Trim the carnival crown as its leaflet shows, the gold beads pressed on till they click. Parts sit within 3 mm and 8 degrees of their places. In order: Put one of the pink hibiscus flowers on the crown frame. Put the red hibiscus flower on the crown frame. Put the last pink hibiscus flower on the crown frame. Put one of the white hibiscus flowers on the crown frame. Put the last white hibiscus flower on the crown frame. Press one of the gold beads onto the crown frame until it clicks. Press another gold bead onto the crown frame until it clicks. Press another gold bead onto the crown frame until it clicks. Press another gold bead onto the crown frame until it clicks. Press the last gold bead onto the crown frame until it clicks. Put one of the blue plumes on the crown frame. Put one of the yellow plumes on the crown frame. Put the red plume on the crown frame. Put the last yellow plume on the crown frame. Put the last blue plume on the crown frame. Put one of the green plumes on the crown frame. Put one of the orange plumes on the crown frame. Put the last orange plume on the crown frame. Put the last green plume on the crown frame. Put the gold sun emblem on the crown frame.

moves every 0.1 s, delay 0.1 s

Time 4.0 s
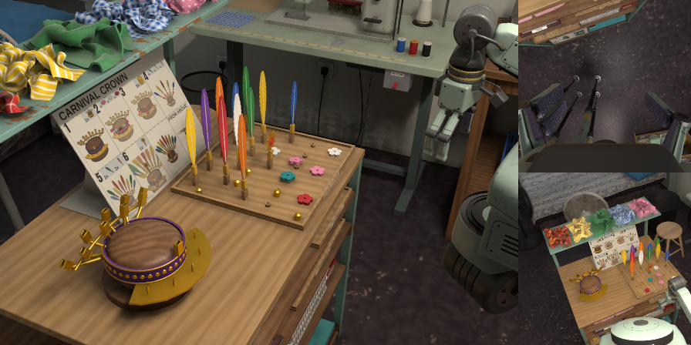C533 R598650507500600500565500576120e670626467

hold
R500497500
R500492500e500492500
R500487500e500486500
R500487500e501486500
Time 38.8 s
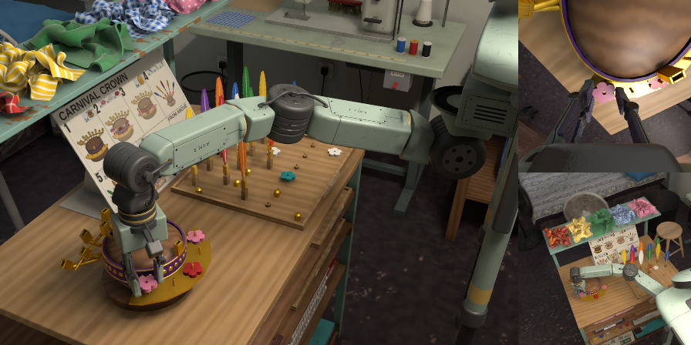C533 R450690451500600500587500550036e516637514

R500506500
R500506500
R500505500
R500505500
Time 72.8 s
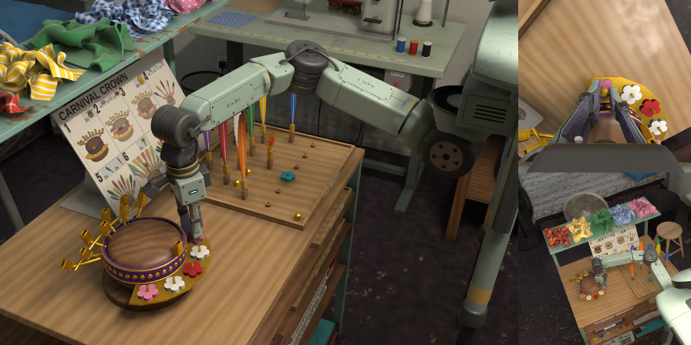C533 R469692491508600504543500410014e526630554

R500508500
R500509500
hold
R500507500
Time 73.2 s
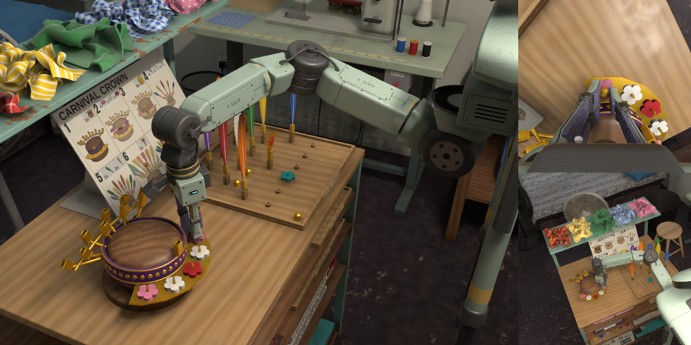C533 R469692491508600504543500410014e526630554

R500504500
R500502500
R500500500
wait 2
R500500500500500500510
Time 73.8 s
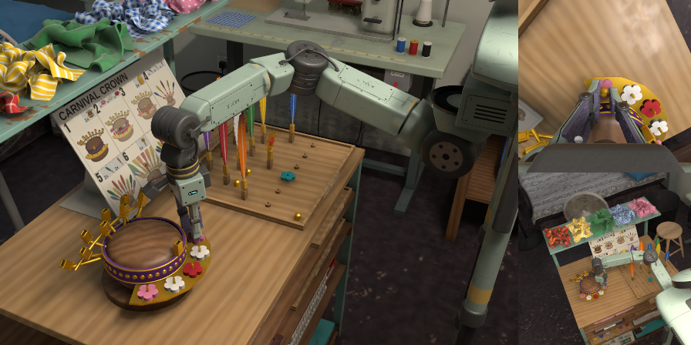C533 R469692491508600504543500410014e526630554

R500500500500500500509
hold
hold
R500498500
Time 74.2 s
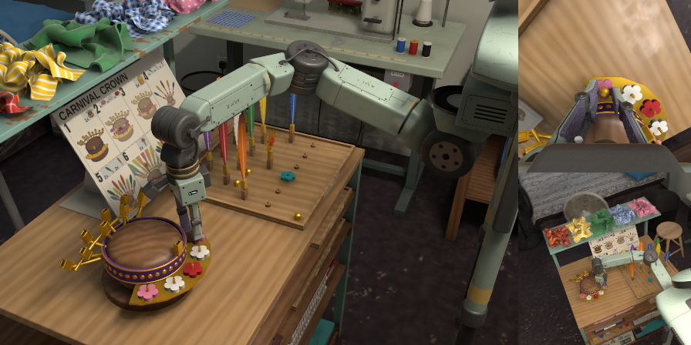C533 R469692491508600504543500410023e526630554

R501492500
R503485502
R508481505
R515481510499501500500
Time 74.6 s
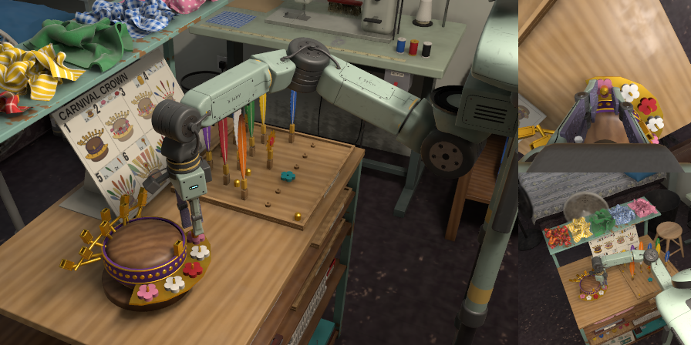C533 R470687492508600504543500410023e528627555

R526486517499503501500
R536491524498505501500
R541500527497506501500e532499542
R542507528497506500500e531515545
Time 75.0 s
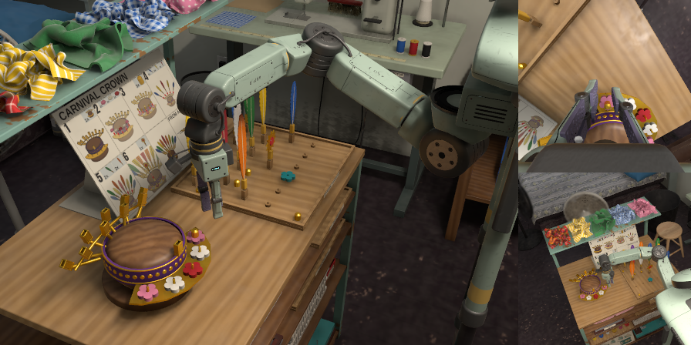C533 R483683501505600501538499407023e539623569

R543512528497507500500e533519544
R542514527496507500500
R543516527496507500500
R543518527496507500500
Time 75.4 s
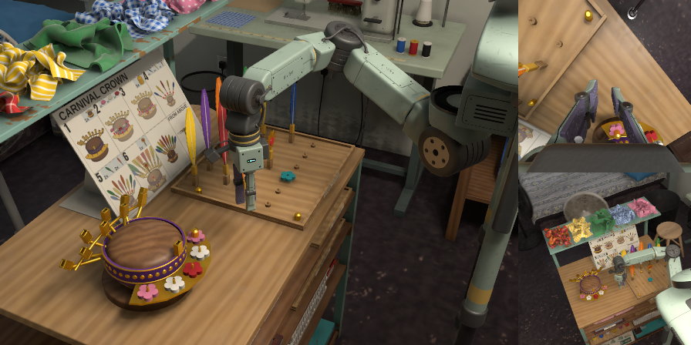C533 R501689512504600495529495404023e554629587

R542518527496507500500
R540517526497506500500
R537515524497506500500
R532513521497505500500
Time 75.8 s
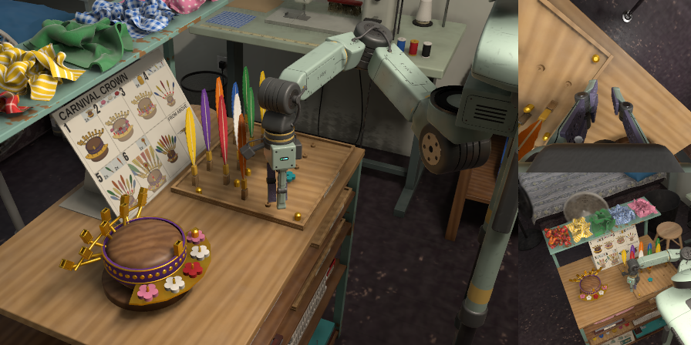C533 R518696523502600490520490402023e574634599

R524510516498504499500
R516507510499502499500
R507503505
R502501502
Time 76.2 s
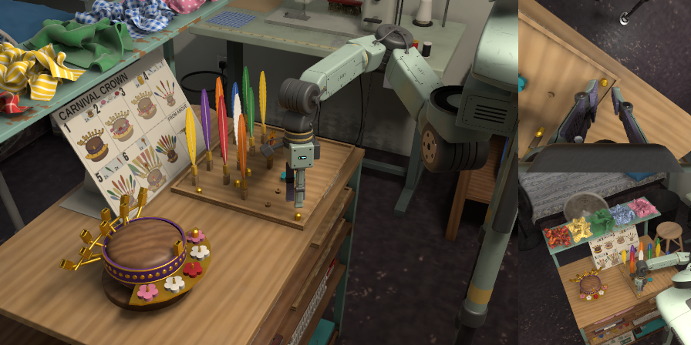C533 R525699528502599488516488402023e585637602

hold
hold
hold
R501509499500501500500
R501518498
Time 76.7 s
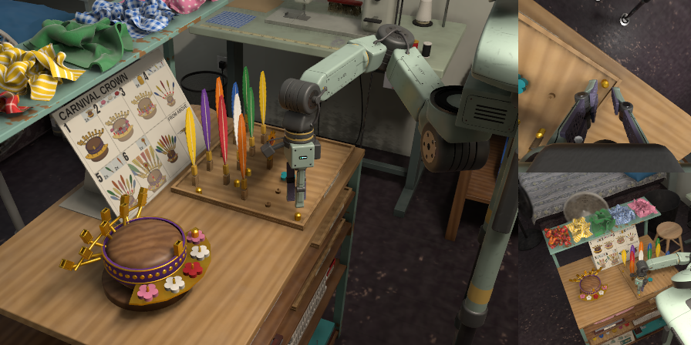C533 R525700528502599488516488402023e584637602

R500521497
R500517498
R500510498
hold
